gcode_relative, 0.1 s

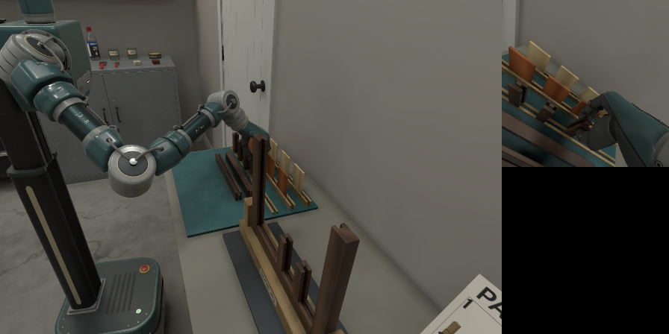R 608 -99 106, 0 0 -100, 99 15 0, 15, tips 15 31 124, 24 61 126, 7 62 125, -10 40 61, -21 40 55. Base. Camera 425 -944 571, 17 85 -51, 98 -19 1

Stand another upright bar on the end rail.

G91 G1 X4.2 Y-18.2 Z10.3 A0.0 B0.0 C0.0 S0.7
M100 (ring) 0.0 0.0 -1.0
M100 (little) -0.5 -0.2 -1.5
